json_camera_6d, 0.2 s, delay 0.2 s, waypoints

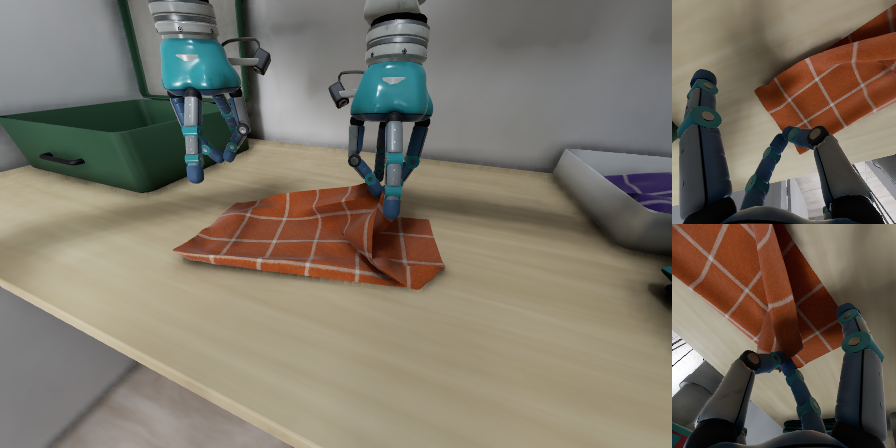R 58 -43 292, -2 92 39, 100 5 -7, 0, tips 0 -6 122, 75 0 122, 0 2 123, -76 0 122. L -157 -97 332, 0 83 56, 100 -4 6, 0, tips 0 7 122, 87 0 116, 0 -3 122, -87 0 116. Base. Head 4 34. Camera 1014, 0 -83 -56
{"right": {"position": [0.058, -0.043, 0.292], "rotation": [0.083, -0.383, 0.920, 0.996, 0.046, -0.071], "gripper": 0.000, "thumb": [0.000, -0.006, 0.122], "index": [0.075, 0.000, 0.122], "middle": [0.000, 0.002, 0.123], "ring": [-0.076, 0.000, 0.122]}, "left": {"position": [-0.157, -0.097, 0.332], "rotation": [-0.078, -0.558, 0.826, 0.997, -0.044, 0.064], "gripper": 0.000, "thumb": [0.000, 0.007, 0.122], "index": [0.087, 0.000, 0.116], "middle": [0.000, -0.003, 0.122], "ring": [-0.087, 0.000, 0.116]}, "base": [0.000, 0.000, 0.000], "head": [0.071, 0.593]}

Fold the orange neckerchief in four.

{"right": {"position": [0.065, -0.043, 0.305], "rotation": [0.075, -0.377, 0.923, 0.997, 0.040, -0.065], "gripper": 0.000, "thumb": [0.000, 0.019, 0.101], "index": [0.076, 0.000, 0.122], "middle": [0.000, -0.032, 0.086], "ring": [-0.076, 0.000, 0.122]}, "left": {"position": [-0.157, -0.096, 0.332], "rotation": [-0.088, -0.556, 0.826, 0.996, -0.050, 0.072], "gripper": 0.000, "thumb": [0.000, 0.005, 0.120], "index": [0.086, 0.000, 0.117], "middle": [0.000, 0.001, 0.120], "ring": [-0.086, 0.000, 0.116]}, "base": [-0.001, 0.000, -0.001], "head": [0.071, 0.592]}
